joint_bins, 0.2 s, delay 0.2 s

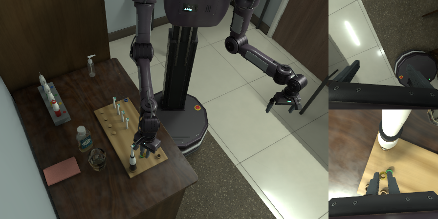R joints 24 3 -8 60 0 -77 41, 591 -219 57, 12 -8 -99, -57 -82 0, 18. L joints 0 0 37 97 1 -97 -38, 375 458 105, 0 0 -100, 0 -100 0, 110. Torso joints 842. Base. Camera 1217 -239 1256, -59 8 -80, 4 100 7

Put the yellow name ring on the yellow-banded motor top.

110 133 147 157 135 116 131 18 128 128 128 128 128 128 128 255 128 128 128 128
